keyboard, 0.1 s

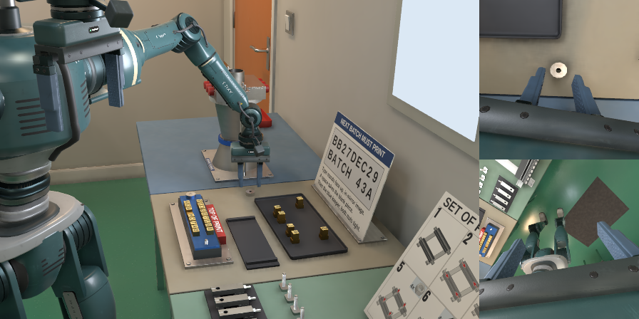R -202 229 736, 0 100 0, -46 0 -89, 110. L 34 709 1558, 0 100 0, -100 0 -4, 42. Base. Camera 749, 0 38 93, 100 0 0

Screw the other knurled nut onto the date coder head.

L> d1 f5 s1
